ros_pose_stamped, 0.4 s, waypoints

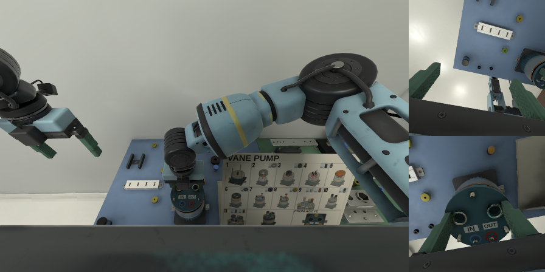R 312 56 154, 1 -1 -100, 2 -100 1, 76. L 325 338 324, 0 -2 -100, 3 -100 2, 110. Base. Head 0 46. Camera 94 0 622, 70 0 -72, 0 -100 0
right_pose: {position: {x: 0.3119, y: 0.0564, z: 0.1541}, orientation: {x: 1.000, y: 0.009, z: 0.006, w: 0.003}}
right_gripper: {position: 0.0760}
left_pose: {position: {x: 0.3254, y: 0.3376, z: 0.3237}, orientation: {x: 1.000, y: 0.014, z: -0.001, w: 0.009}}
left_gripper: {position: 0.1100}
base: {forward: 0.0000, left: 0.0000, turn_left: 0.000}
head: {pan: 0.000, tilt: 0.800}

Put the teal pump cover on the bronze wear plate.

right_pose: {position: {x: 0.3123, y: 0.0572, z: 0.1461}, orientation: {x: 1.000, y: 0.008, z: 0.007, w: 0.002}}
right_gripper: {position: 0.0664}
left_pose: {position: {x: 0.3254, y: 0.3378, z: 0.3238}, orientation: {x: 1.000, y: 0.014, z: -0.001, w: 0.009}}
base: {forward: 0.0000, left: -0.0001, turn_left: 0.000}
